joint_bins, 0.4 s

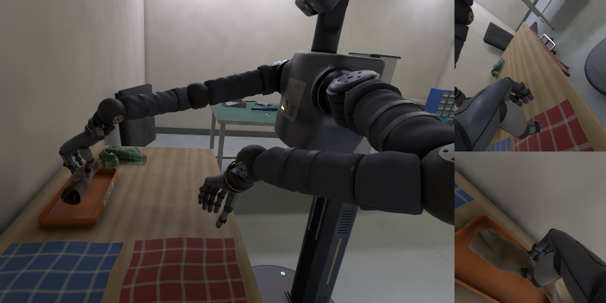R joints 73 0 -75 42 38 -62 44, 741 -19 887, 1 -10 -99, 100 4 0, 8, tips 13 26 124, 22 50 125, 3 47 126, -12 51 120, -28 49 109. L joints 59 80 -87 136 76 -36 -37, 351 197 882, 26 0 -97, -7 100 -1, 44, tips 15 -17 124, 21 -76 125, 4 -76 125, -13 -76 122, -28 -79 109. Torso joints 698. Base. Camera 460 771 1279, -19 -91 -36, -98 17 9

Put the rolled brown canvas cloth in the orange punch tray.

127 127 128 125 128 130 127 0 128 128 128 128 128 128 128 128 128 128 128 128 128 128 128 128 128 128 128 128 128 128 116 128 128 128 128 128 128 128 128 128 128 128 128 128 128 128 128 128 128 128
